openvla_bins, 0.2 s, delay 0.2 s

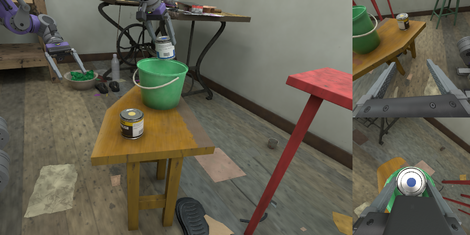R -47 -293 791, 25 55 80, 89 20 -41, 71. L -403 -170 797, 53 83 -15, -72 35 -60, 80. Camera 409, 11 -85 -52

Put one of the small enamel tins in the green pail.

125 145 138 126 124 127 194 128 128 128 128 128 128 255
